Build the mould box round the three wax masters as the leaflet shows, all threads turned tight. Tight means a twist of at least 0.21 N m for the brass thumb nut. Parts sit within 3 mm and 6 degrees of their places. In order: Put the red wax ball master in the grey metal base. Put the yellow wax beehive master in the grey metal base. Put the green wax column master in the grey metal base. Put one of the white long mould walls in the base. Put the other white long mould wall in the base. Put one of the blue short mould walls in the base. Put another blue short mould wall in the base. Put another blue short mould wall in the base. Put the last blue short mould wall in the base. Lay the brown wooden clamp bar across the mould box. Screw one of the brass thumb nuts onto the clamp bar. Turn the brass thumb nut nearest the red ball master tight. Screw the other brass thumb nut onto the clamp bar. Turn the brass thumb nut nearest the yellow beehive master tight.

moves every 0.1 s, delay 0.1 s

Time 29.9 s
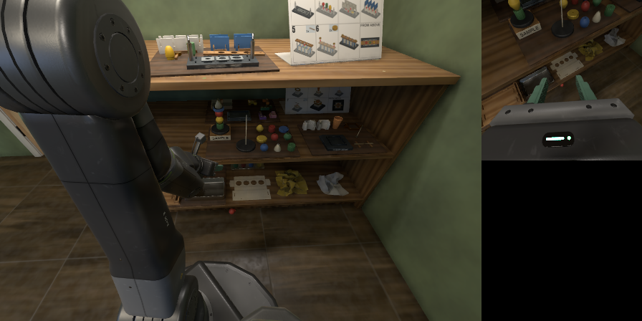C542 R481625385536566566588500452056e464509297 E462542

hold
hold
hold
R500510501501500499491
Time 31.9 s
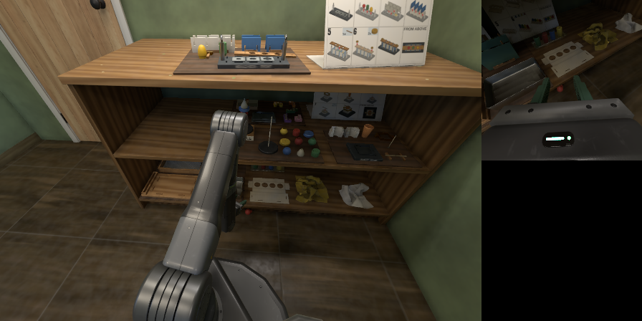C542 R498698398550550570582500442047e489581375 E466542

R504549510
R503549511501500499500
R503549511501500500500
R502549512
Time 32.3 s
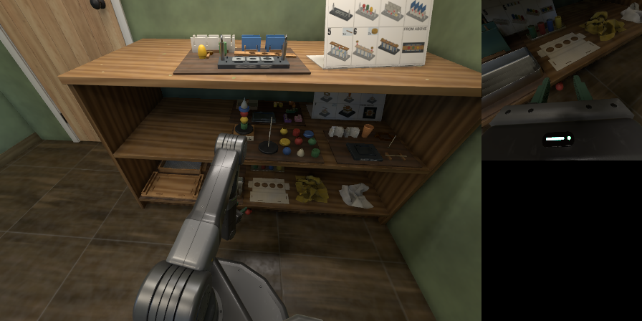C542 R499722403552547571581500441047e489610381 E466542

R502548513
R502548513
R501547512
R501542511
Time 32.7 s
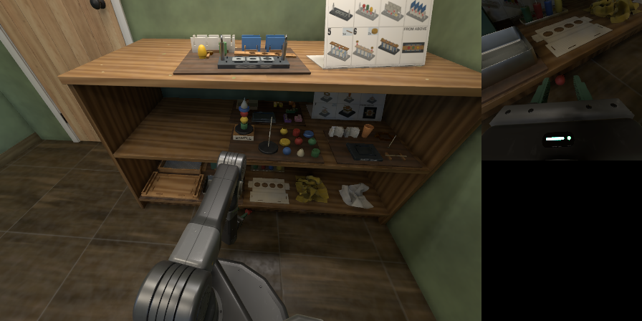C542 R500741408552547572581500441047e489625381 E466542

R501534510
R501523507
R501513504
R500506501
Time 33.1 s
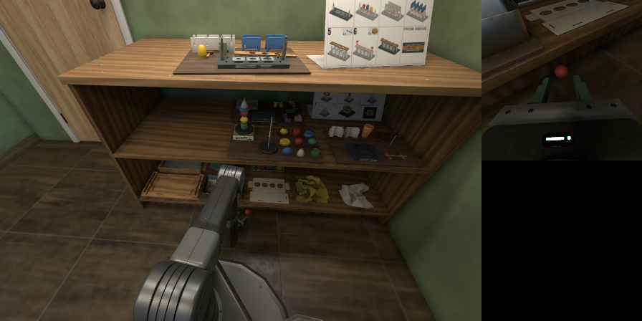C542 R501757412552547572581500441047e488640378 E466542

hold
hold
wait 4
R501498501
hold
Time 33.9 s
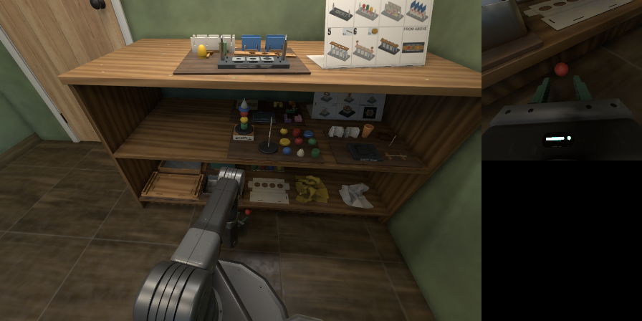C542 R501758412552547572581500441047e488640378 E466542

R500499500
hold
hold
R503503505
R507508510
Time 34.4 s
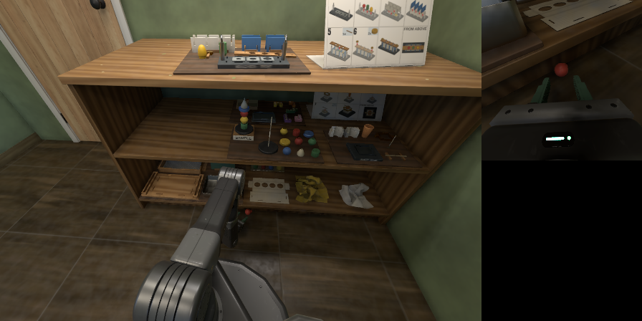C542 R502758413552547572581500441047e488641378 E466542

R509511513
R510511514
R510508515
R510507515500499500500
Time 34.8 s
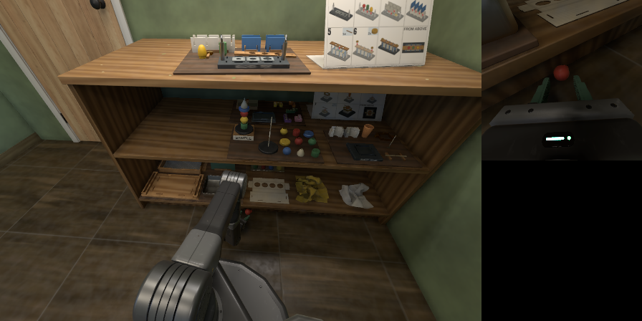C542 R506763419552547572581500441047e490645376 E466542

R508505511
R505502507
R502500504
hold
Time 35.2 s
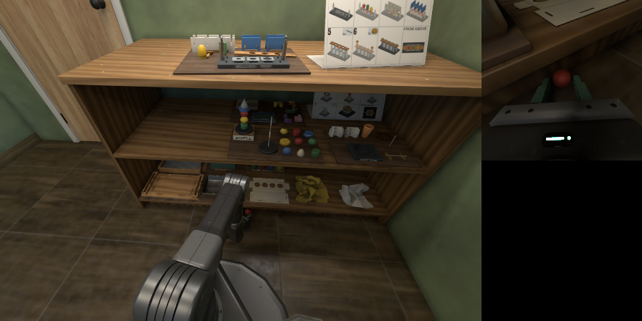C542 R508765423551547572581500442047e492647375 E466542

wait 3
R501500501
R502501502
R503501503
R503501504
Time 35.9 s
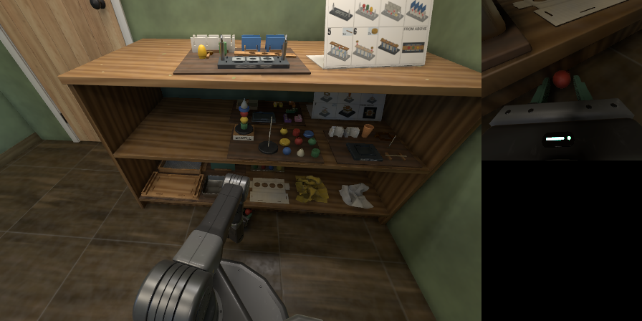C542 R509765424551547572581500442047e493647375 E466542

R502502504
R502502503500501500500
R503502503
R503502504
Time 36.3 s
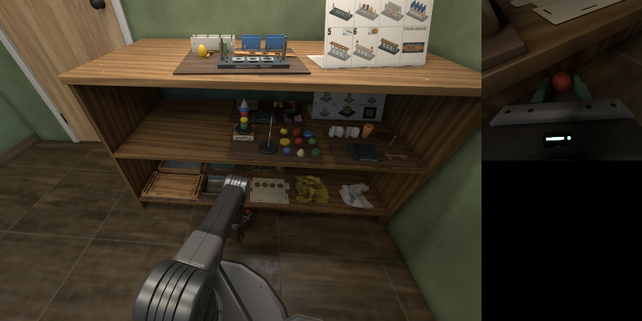C542 R510766425552547571581500441047e493649374 E466542

R502501503
R500499500
hold
hold
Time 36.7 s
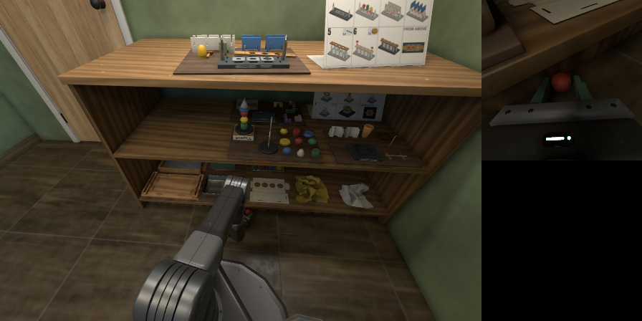C542 R510767426552547571581500441047e493649374 E466542

hold
hold
hold
R500498500500500500486
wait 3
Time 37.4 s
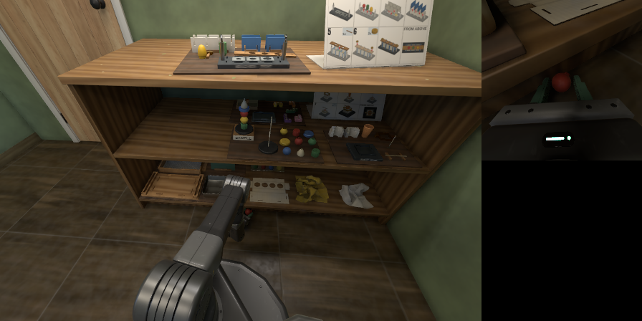C542 R510766426552547571581500441047e493648374 E466542

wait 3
R500500500500500500496
hold
hold
R498498498
R495495492
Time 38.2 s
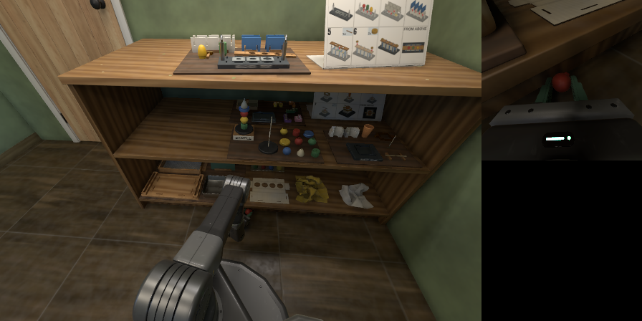C542 R510766426552547571581500441035e493649374 E466542

R492491486
R490489482
R489489481
R489489481
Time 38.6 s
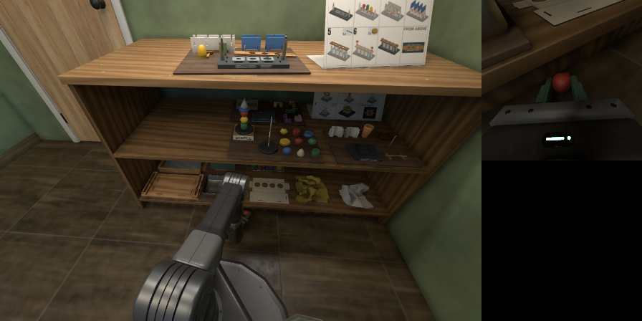C542 R507764420552547571581500441035e492645376 E466542

R490490482
R492492486
R495495492
R498497496
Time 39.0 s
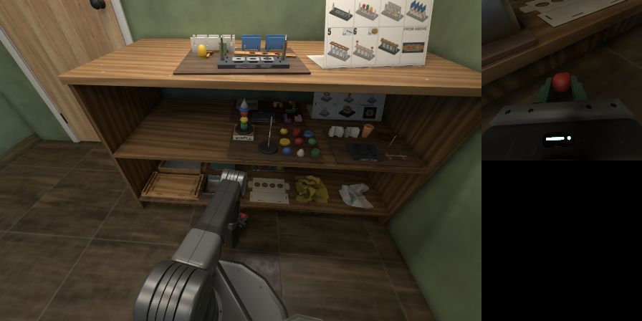C542 R502760412552547571581500441035e489642377 E466542

hold
R500499500
hold
hold
R500490497502504500500
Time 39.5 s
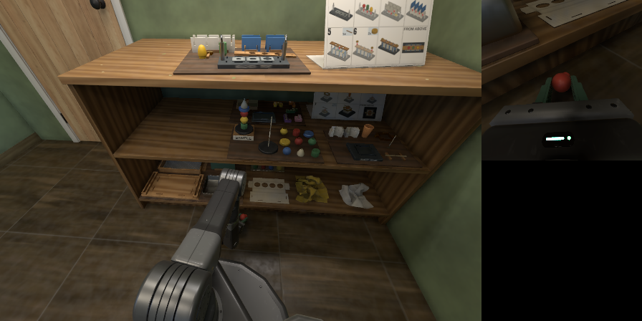C542 R502759412552547571581500441035e489642377 E466542

R500479494503508499500
R501467491503512499500
R501459489504516499500
R501454487504518500500
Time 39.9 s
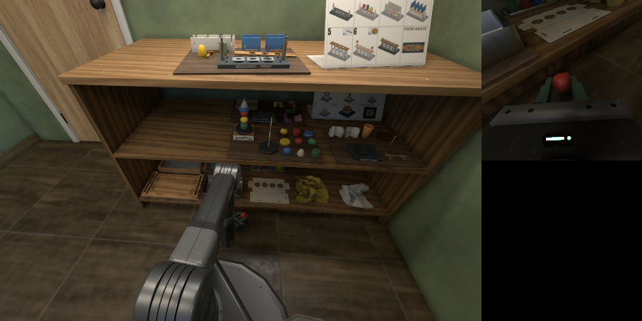C542 R502747408563544564570503429035e480632381 E466542

R500453486505519501500
R500453487506519502500
R500454487506518503500
R499454486506518504500
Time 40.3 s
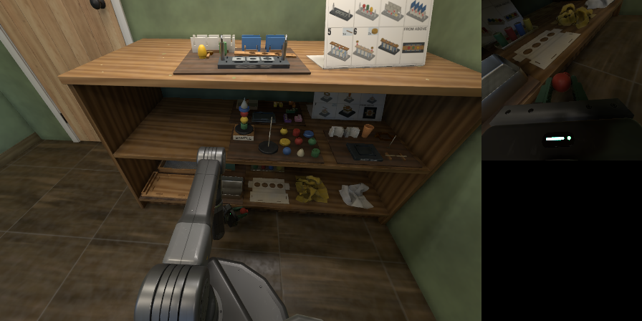C542 R503728403577542549549511414035e468613384 E466542

R499455486506518505500
R499455486506518506500
R499455486506517506500
R498456487507516507500
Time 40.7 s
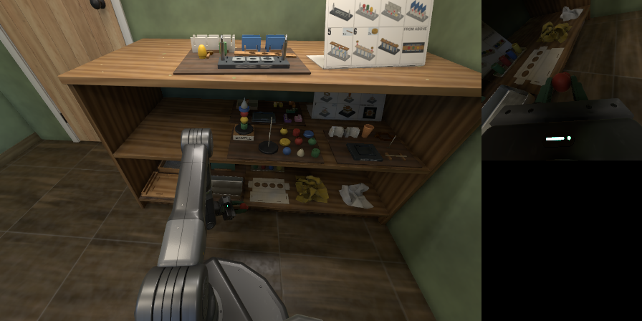C542 R502709397583545532525522406035e459592381 E466542

R497457487507516509500
R497458487508515510500
R497458487508515510500
R497458488508514510500
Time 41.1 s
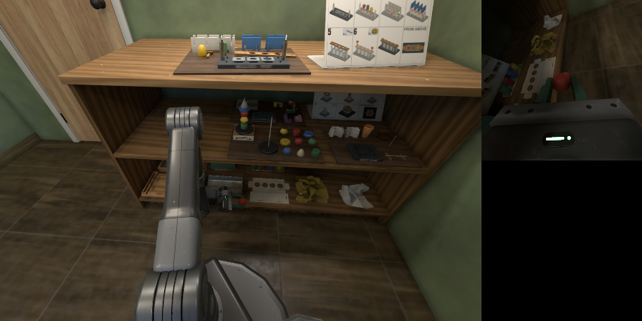C542 R501693392582553521503533406035e456575376 E466542

R497459488508513511500
R497459490508513511500
R496459492508512512500
R496461495508511512500
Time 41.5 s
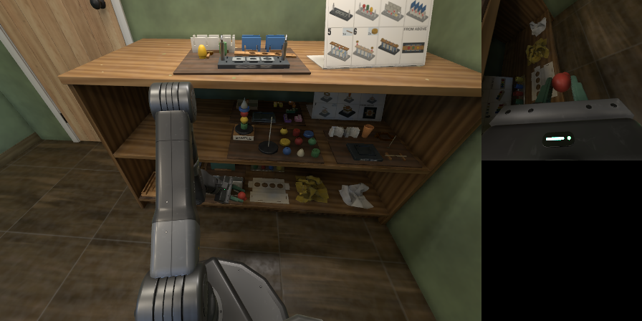C542 R499674387574566512476544413035e456547360 E466542

R496462497508511512500
R496462499509511513500
R496461500509510513500
R496461500509509513500
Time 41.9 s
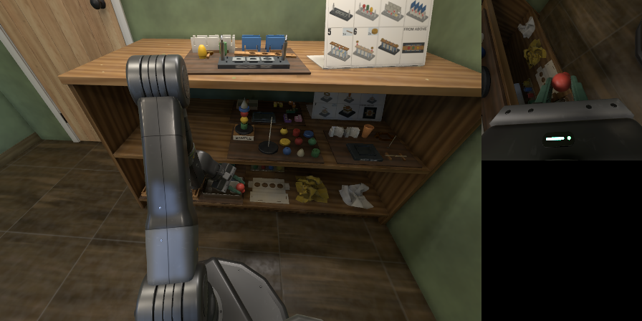C542 R498657387562577511454547425035e458530342 E466542

R496462500509509514500
R496463500509509514500
R495463501509508514500
R495462501509507514500
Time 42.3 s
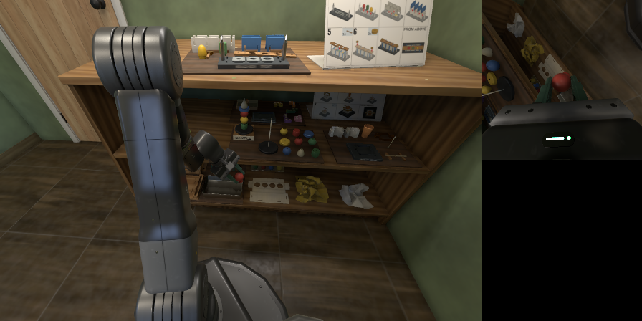C542 R496641387546587515435545438035e461518324 E466542

R496462501509507514500
R496467501508506512500
R496473501507505510500
R497481500505504507500
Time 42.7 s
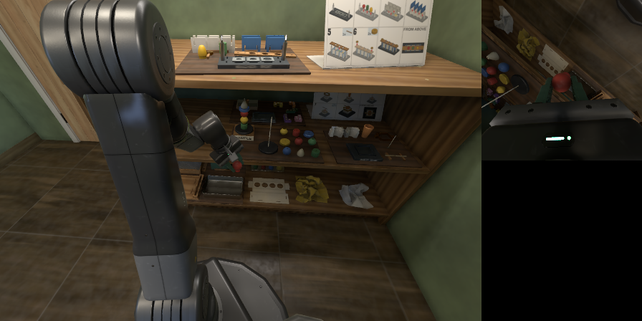C542 R494629388533592522424540449035e463512311 E466542

R499488500503503505500
R499494500
hold
hold
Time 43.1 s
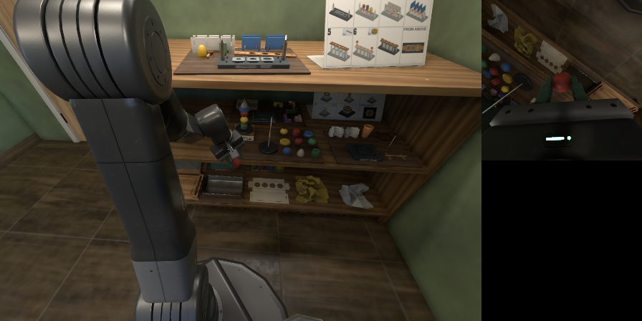C542 R493624388528593525420537453035e463511305 E466542

hold
hold
hold
R500500499
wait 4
R500497500e500497500
R500493500e500493500
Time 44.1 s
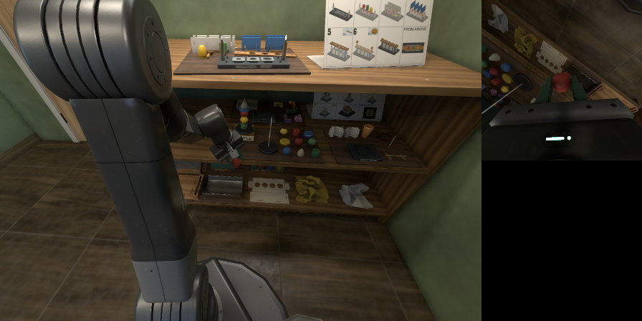C542 R493624388528593525420537453035e463511305 E466542

R500489499e500490500
R500487499e500487500
R500484499e500484501
R500481500e500480501
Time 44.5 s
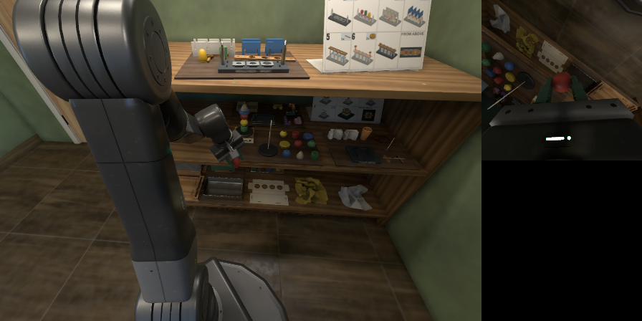C542 R494624388528593525420537453035e463511305 E466542

R500477500e500478500
R500475500e500478498
R499473499e500478496
R499475499e500478497
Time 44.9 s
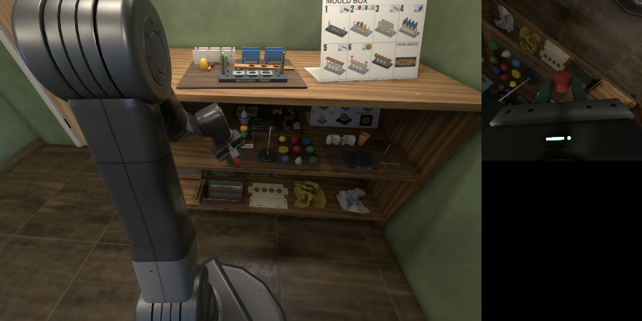C542 R494623388528593525420537453035e464512304 E466542

R500477499e500478499
R500479500e500479501
R500479500e500479500
R500479500e500479500
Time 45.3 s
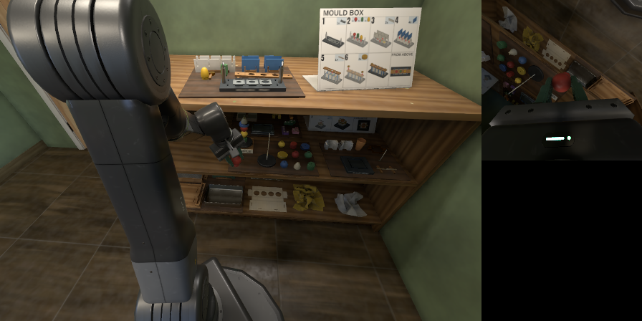C542 R494623388528593525420537453035e463510304 E466542

R500478499e500479499
R499479499e500479500
R499478499e500479500
R500479500e500479501
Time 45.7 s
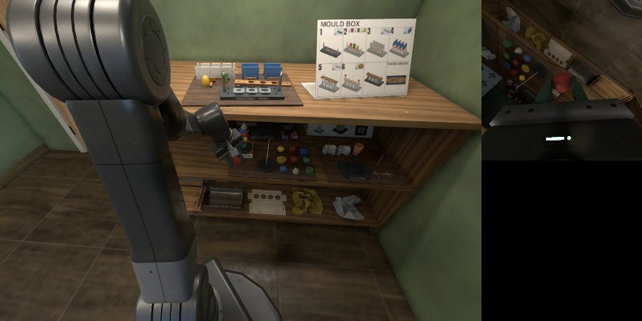C542 R493623388528593525420537453035e463511303 E466542

R500478500e500479500
R500479499e500479500
R500479499e500479500
R500480499e500479501
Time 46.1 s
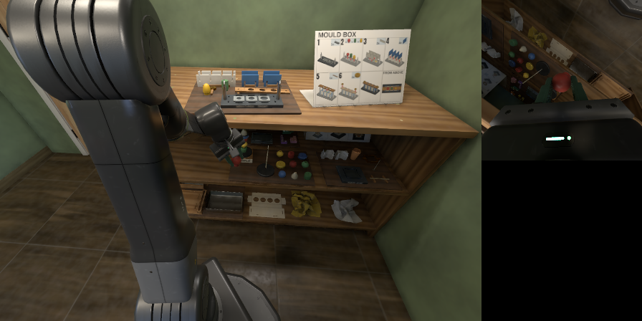C542 R494623388528593525420537453035e463510304 E466542

R499478500e500479500
R499478500e500479499
R500478499e500480499
R500479499e500480500
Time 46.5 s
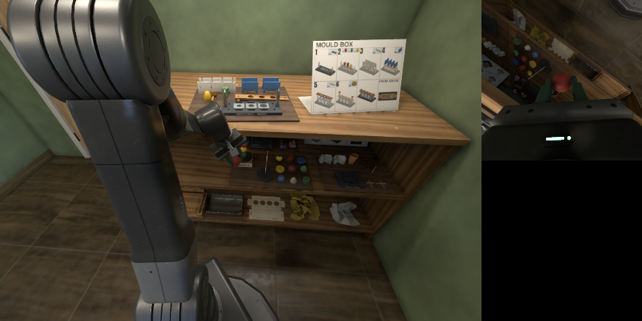C542 R494623388528593525420537453035e463510303 E466542

R500480499e500479501
R499478500e500479500
R500478500e500479500
R500479499e500479500
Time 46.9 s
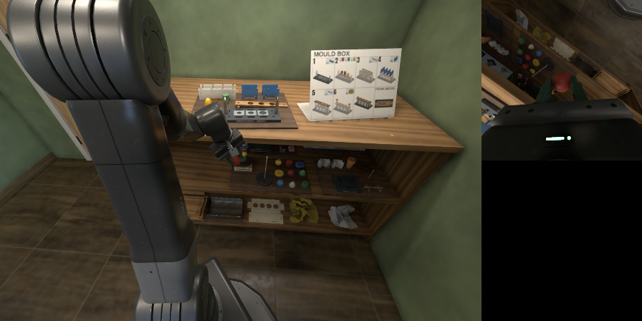C542 R493622388528593525420537453035e463510303 E466542

R500479499e500479500
R499479499e500479500
R499479500e500479500
R500479500e500479500
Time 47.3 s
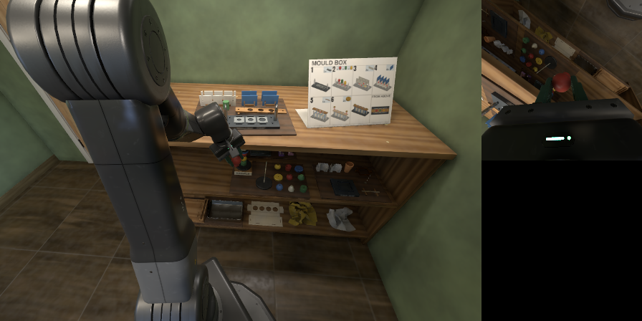C542 R493623388528593525420537453035e463510304 E466542

R500478499e500479500
R500478499e500479500
R499478499e500479500
R500478499e500479500
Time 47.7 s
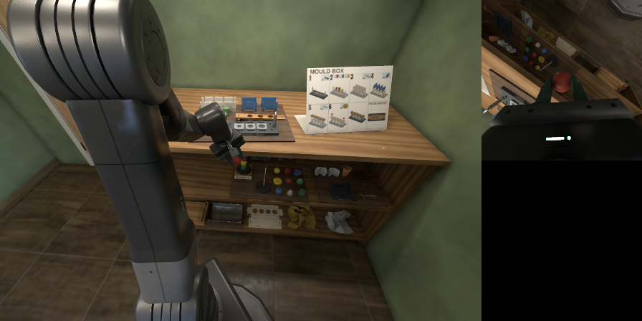C542 R494623388528593525420537453035e463511304 E466542

R500478499e500479500
R500479500e500479501
R499479500e500479500
R499479499e500479500
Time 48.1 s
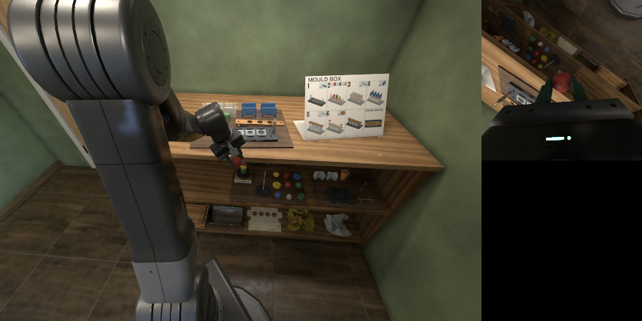C542 R494623388528593525420537453035e463511304 E466542

R500479499e500479500
R500481499e500479501
R500483499e500480503
R499486499e500483503
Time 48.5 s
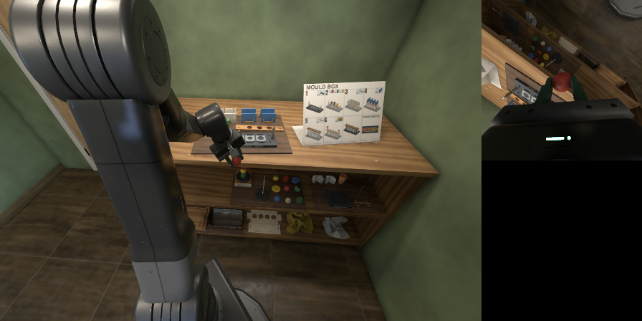C542 R494624388528593525420537453035e463511304 E466542

R500490500e500488502
R500493500e500494500
Re500497499
hold
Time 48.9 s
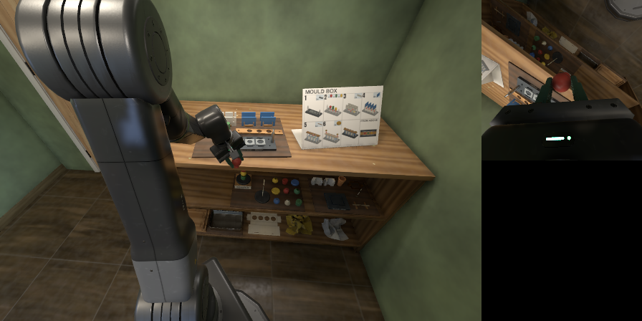C542 R494625388528593525420537453035e463511305 E466542

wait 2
B504497500
B511491500
B521483500
B531476500
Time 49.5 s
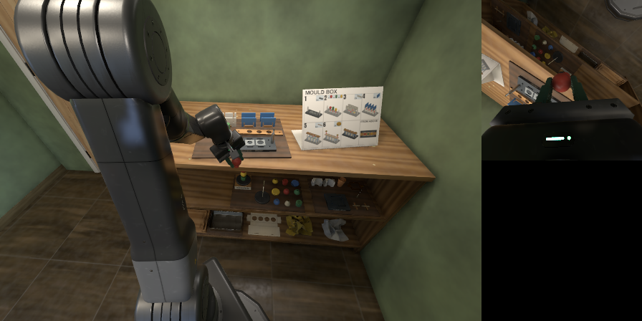C541 R494624388528593525420537453035e464511307 E466542

B539470500
R499500501 B544466500
B548462500
B551460499
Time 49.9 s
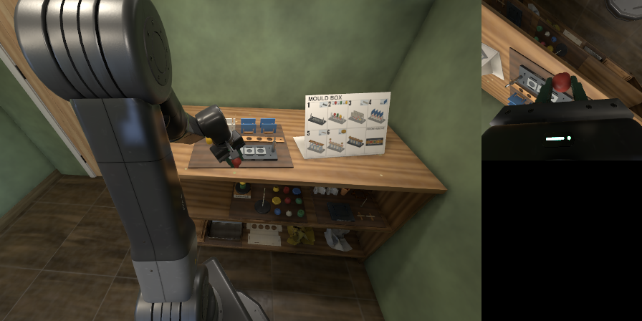C542 R493624388528593525420537453035e464511308 E466542

B552460499
B550461500
B547463500
B542467500
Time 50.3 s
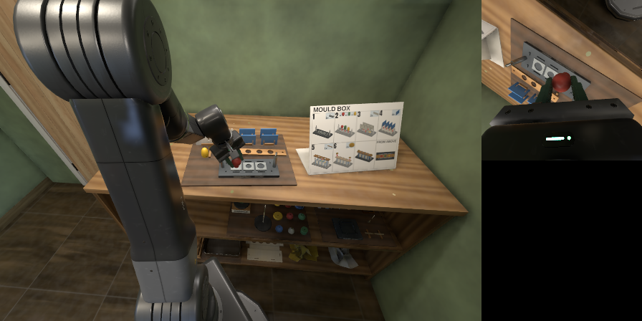C542 R493625388528593525420537453035e464511304 E466542

B535473500
B527479500
B518486500
B508493500
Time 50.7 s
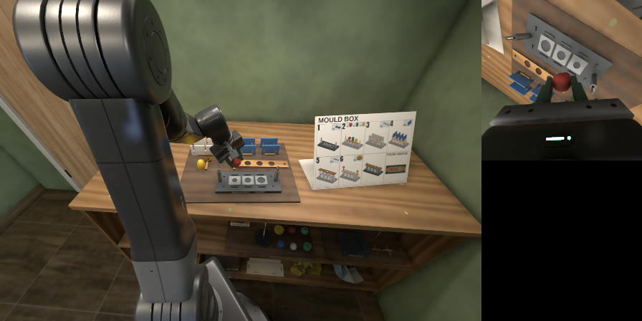C542 R493625387528593524420537453035e463511304 E466542

hold
hold
hold
hold
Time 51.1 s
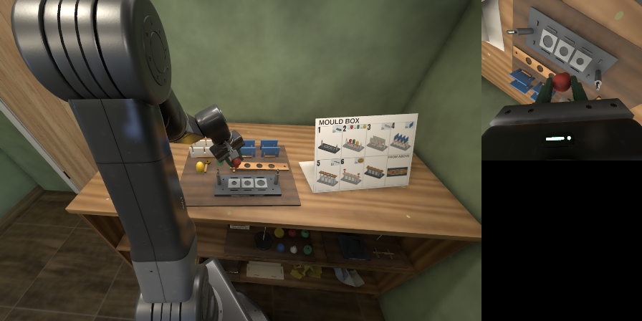C542 R493624388528593525420537453035e463511305 E466542

hold
hold
R495502494
R491507489
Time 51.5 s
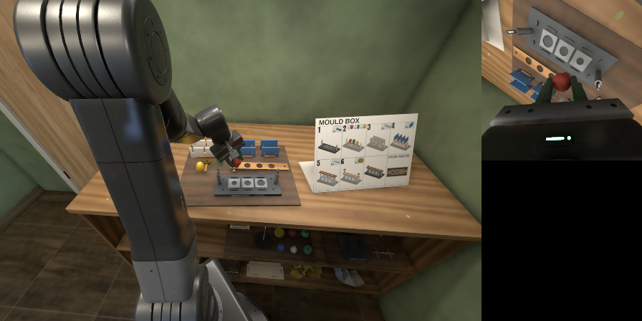C542 R493625387528593525420537453035e463510304 E466542

R492520490501499500500
R496533494
R498536498501500500500
R499530499
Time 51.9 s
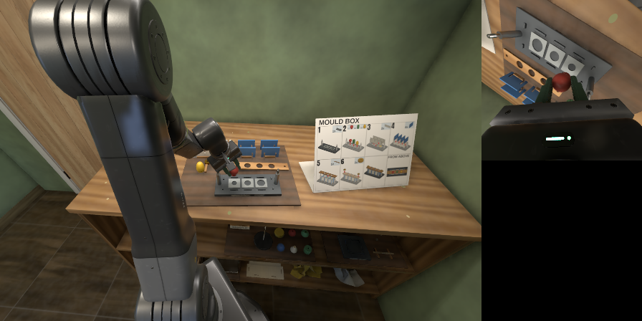C542 R491635384528592526420537453035e463512308 E466542

R499521499
R500513499
R500505499
hold
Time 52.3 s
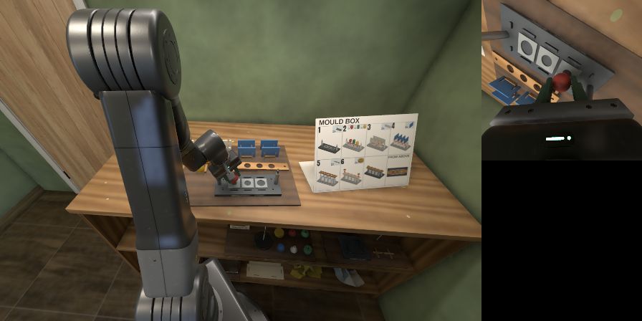C542 R491643384528592526420538453035e463515317 E466542

hold
hold
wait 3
R500501499
R500503500
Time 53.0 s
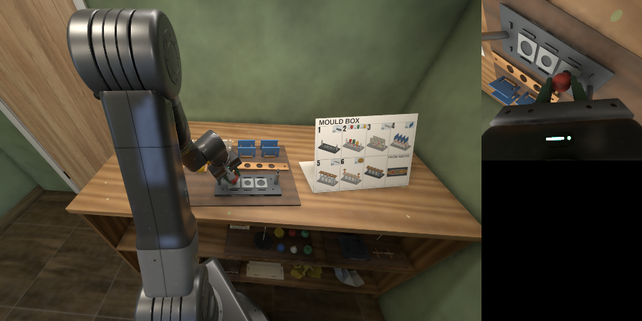C542 R491643384528592526420538453035e463515317 E466542

R500505500
R500505500
R500505499
R500505499
